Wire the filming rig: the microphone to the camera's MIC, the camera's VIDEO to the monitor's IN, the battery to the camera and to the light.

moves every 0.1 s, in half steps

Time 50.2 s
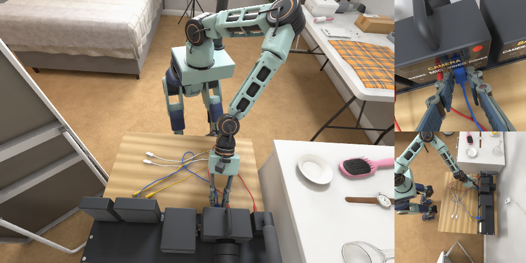C551 R527665304496577436400500506026e568552403

R482454552500518500500
R463454565502536500500
R441468567502554498500
R424484560502568500500
R416498551502574500500
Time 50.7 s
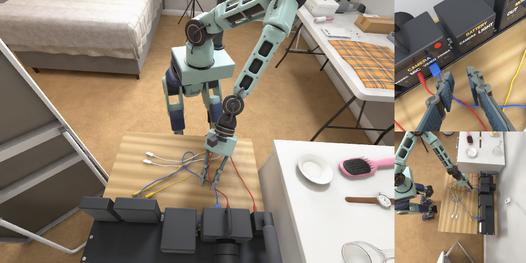C551 R516655320474577442409501542026e566537413

R412504549502576500500
R410506549504576500500e441480464
R412504549502574498500e439486461
R413504547502574498500
R415504549502574498500
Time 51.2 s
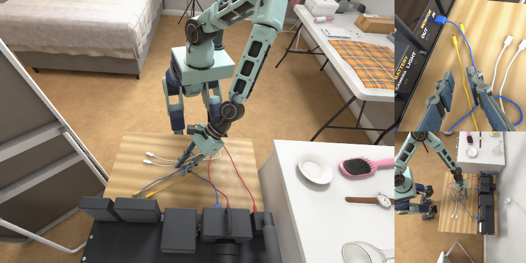C551 R492656333444579473458501591026e552533404

R416506549502574498500
R415506549502572498500
R415514547502568500500
R415522545500560500500
R431534535500536500500
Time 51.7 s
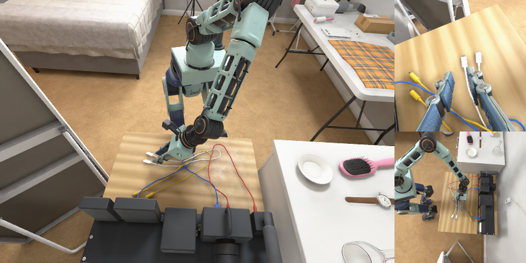C551 R469660346441580513521500598026e539540391

R450542522500514500500
R471538510
R486526505
R496512502
hold
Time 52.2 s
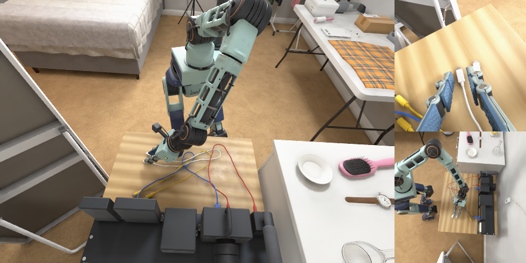C551 R461668349442580517527500596026e535546386

hold
hold
R494512496500498500500
R488526497
R490530499
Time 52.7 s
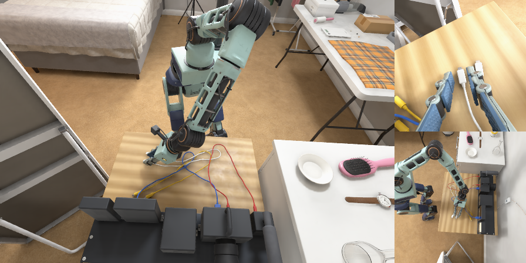C551 R460671349442580516527500596026e535548385

R496526498
R498522500
R500518500
R500510500
hold
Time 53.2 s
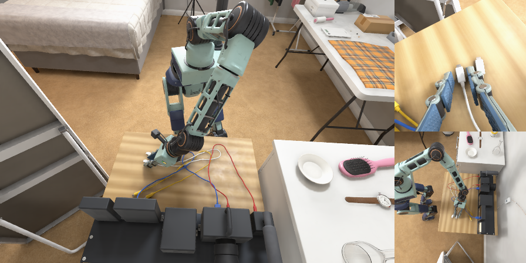C551 R459676349442580516526500596026e535552383

hold
R500498500500500500474
hold
R500500500
hold
hold
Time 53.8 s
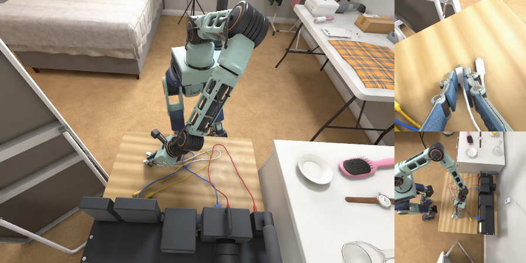C551 R459676349442580516526500596013e535552383

hold
hold
hold
R502480500
R508456497500496500500e498460520
R521432490500482498500
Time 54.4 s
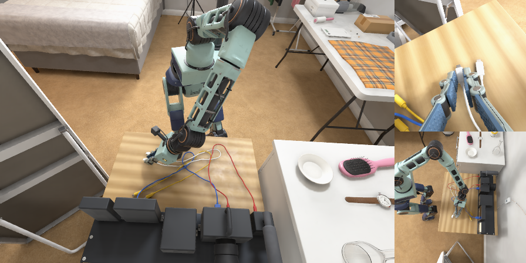C551 R461669348441580514524500597013e534548385

R535422483500464496500
R554434474500446496500
R569456465500434496500
R579478458500428498500
R581490456502426498500
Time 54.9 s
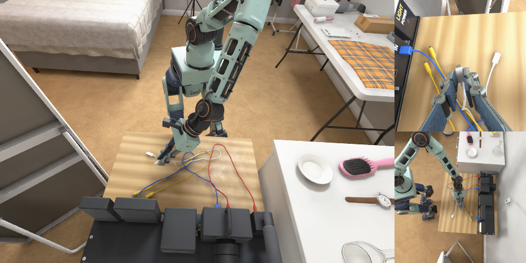C551 R478656339446582481467501595013e542531400

R585496455502426498500
R583496455500428498500
R585496453498426500500
R587496455498426500500
R587498455498428500500
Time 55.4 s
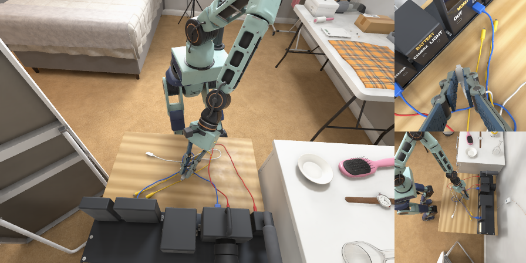C551 R501655327470582451415500552013e551529408

R585500451496428500500e542528503
R578510446494432500500e541546485
R570522440494438500500e528554470
R541536439496462500500e511558457
R514542445498484500500
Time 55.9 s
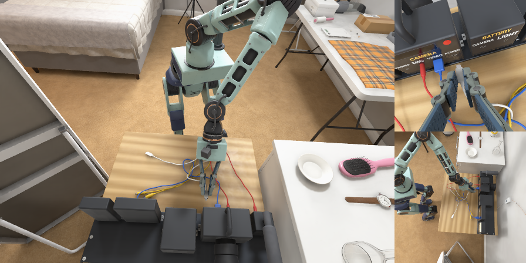C551 R517661312497580440400500505013e558540403

R503532458
R500516472
R499504486
hold
hold
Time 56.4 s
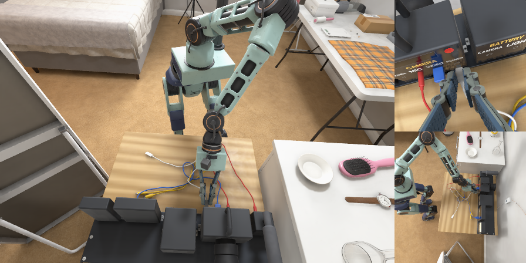C551 R517664307498580440400501504013e557545398

hold
R502504498502500498500
R504506496504498498500
R501504492
R501502492
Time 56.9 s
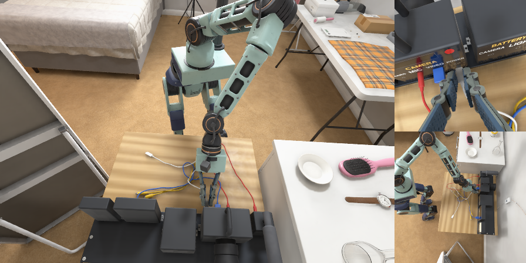C551 R518665306499581441400501503013e555545397

R501500492
R499500490
R499500488
R499498488
hold
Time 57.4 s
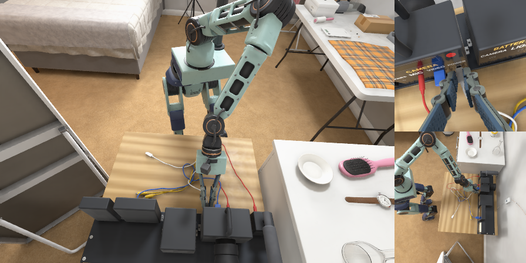C551 R518665305499581442400501503013e553545396

R499500490
R499500490498500498500
hold
hold
R499498484
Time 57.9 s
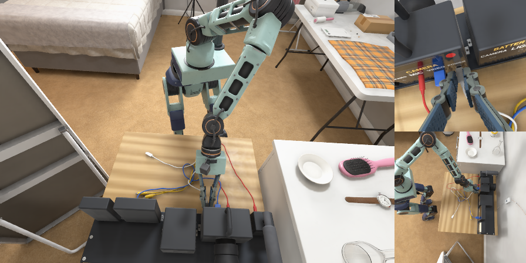C551 R518665305500581442400502502013e552544396

R500498480e506510496
R500498476e506512496
R500496478e502508496
Re500506496
hold
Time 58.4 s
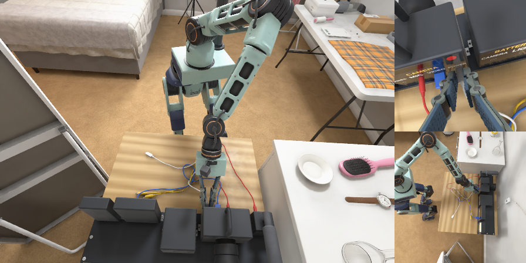C551 R518665304500582443400502503013e552545395

hold
R499498488
R500498496
R500500500
R500500502
hold
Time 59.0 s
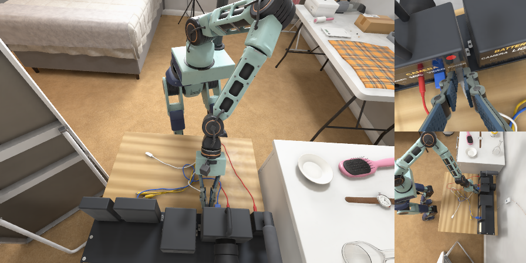C551 R518666304500581441400502503013e554546395

R500498502
hold
hold
R500498502500500500510
R500498500500500500507
hold
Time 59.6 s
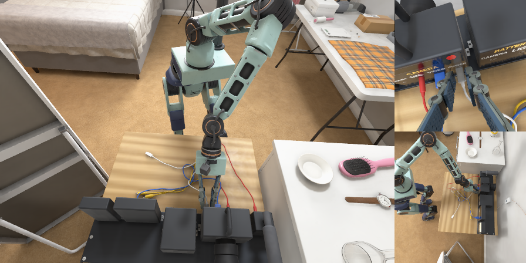C551 R518665304500581441400502503020e554545396

hold
hold
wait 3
R499486516
R498470532500504500500
R488456551500520500500
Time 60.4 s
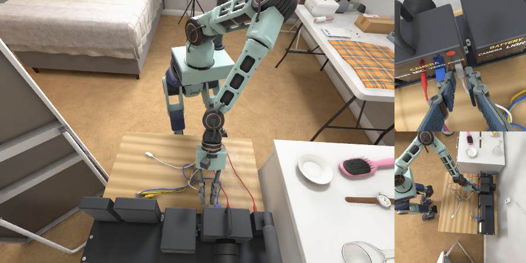C551 R517661308498581441400502506020e554542398

R473456564500538500500
R457466566500556502500
R444482558500568502500
R438496553502574500500
R436502551502576500500
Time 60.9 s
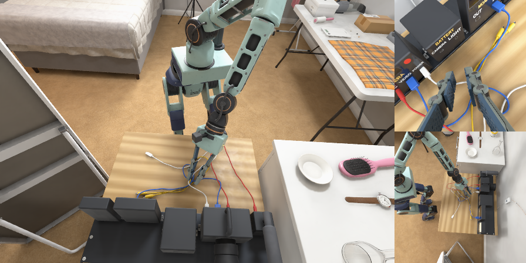C551 R504655324467581451419502559020e554531409

R434504549502576502500e471492486
R436506549502574502500e470500476
R435504547500572500500e470506470
R436506549500572500500
R438506551502574500500
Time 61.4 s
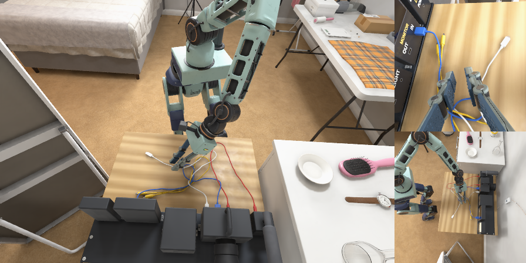C551 R486656338443581484475502597020e547531403

R438504549502574500500
R439504547502572500500
R437506547502572500500
R436514549502570500500
R436522549500562500500
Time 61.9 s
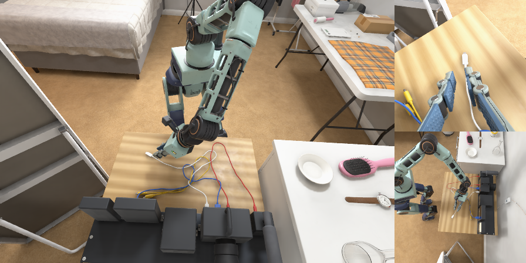C551 R469659351446581524541500591020e536539391

R445534540500538502500
R456544529500514502500
R473538518500502500500
R487526509
R496512502e492504497
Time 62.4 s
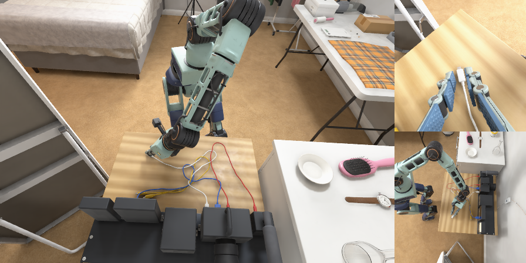C551 R461668357450581530552500586020e531545385

hold
R500500500
hold
R500502500
R494512500
R490524501500498500500
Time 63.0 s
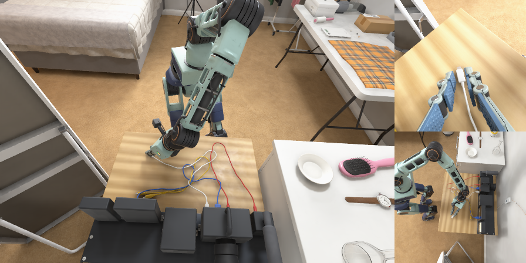C551 R461669357449581530551500586020e530546385

R492528501
R496526500
R498522500
R498518500
R500510498
